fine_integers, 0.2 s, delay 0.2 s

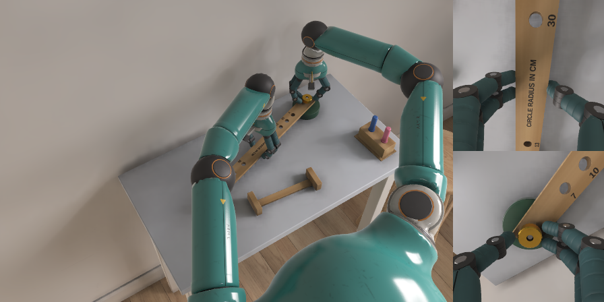R 607 -382 61, 0 0 -100, 58 82 -1, 32, tips 0 -25 145, 12 25 147, -12 24 147. L 542 -163 40, -4 1 -100, 96 28 -4, 32, tips 0 29 145, 12 -21 146, -12 -21 146. Base. Camera -128 320 1138, 52 -29 -80, -54 -84 -5
60729,-38151,6105,-9471,-29928,86,3248,0,-2523,14531,1151,2463,14708,-1152,2409,14705,54176,-16324,3989,-18626,-24785,267,3238,0,2870,14510,1151,-2082,14631,-1152,-2073,14643,0,0,0

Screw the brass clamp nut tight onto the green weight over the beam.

60895,-38238,6143,3819,-31183,17,3267,0,-2484,14528,1151,2428,14705,-1151,2337,14692,54167,-16326,3956,-18622,-24771,274,1737,0,1028,13980,1152,-516,14049,-1152,-674,14220,-5,-10,0
